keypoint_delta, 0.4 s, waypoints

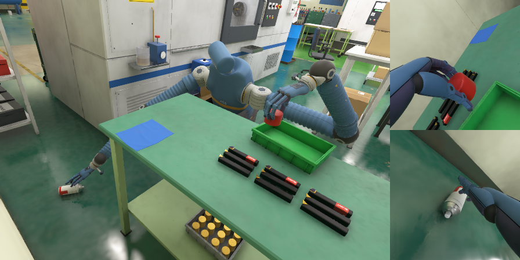R -692 1302 1176, -11 99 -7, -90 -12 -43, 20, tips 62 121 83, 25 140 130, 5 172 118, -14 141 129. L 361 387 766, -23 97 -12, 88 26 40, 69, tips 15 -2 144, 23 -86 143, 6 -86 144, -10 -81 137. Camera 1365, 5 53 84, 100 -10 0

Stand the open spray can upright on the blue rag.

R498516501505501502497500499t500500500i500500500m500500500r500500500 L500499500487497494512505505t502474502i498523496m500513498r500500500
